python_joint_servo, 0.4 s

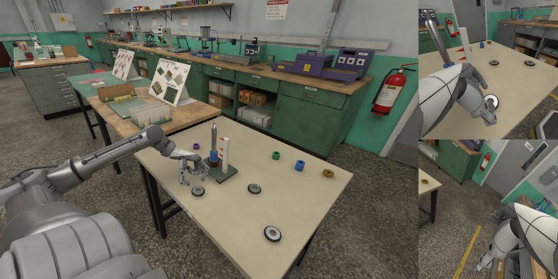R joints 70 77 -28 102 -101 96 -142, 577 -311 1108, 0 0 -100, 100 0 0, 104, tips 9 -10 133, 25 112 135, 7 113 135, -11 113 131. L joints -24 67 27 117 106 -66 1, 409 483 808, -14 -51 -85, -97 26 0, 25, tips 15 -22 122, 17 -80 124, 7 -47 80, -10 -43 71. Torso joints 589. Base. Head 49 32. Camera 112 68 1310, 56 64 -53, 75 -66 0
right.servo_j([1.230, 1.344, -0.493, 1.787, -1.763, 1.677, -2.481])
right.gripper.move(0.104)
right.move_thumb(0.009, -0.010, 0.133)
right.move_index(0.025, 0.112, 0.135)
right.move_middle(0.007, 0.113, 0.135)
right.move_ring(-0.011, 0.113, 0.131)
left.servo_j([-0.417, 1.175, 0.474, 2.041, 1.846, -1.144, 0.013])
left.gripper.move(0.025)
left.move_thumb(0.015, -0.022, 0.122)
left.move_index(0.017, -0.080, 0.124)
left.move_middle(0.007, -0.047, 0.080)
left.move_ring(-0.010, -0.043, 0.071)
torso.move(0.589)
base.move(0.000, 0.000, 0.000)
head.move(0.852, 0.553)

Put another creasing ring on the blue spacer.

left.servo_j([-0.391, 1.145, 0.392, 2.037, 1.794, -1.106, 0.001])
left.gripper.move(0.026)
left.move_thumb(0.014, -0.022, 0.122)
head.move(0.849, 0.554)
